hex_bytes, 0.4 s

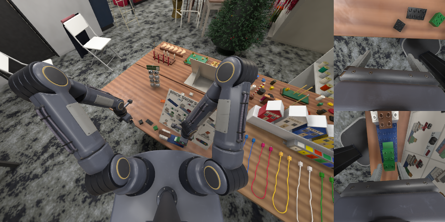R 115 751 233, 0 100 0, 40 0 92, 42. L -282 723 359, 0 100 0, 81 0 -59, 107. Base. Head 0 58. Camera 834, 0 85 53, 100 0 0

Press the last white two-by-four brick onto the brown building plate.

80080F6DB8008008009DC800800800800800800081800800800800800
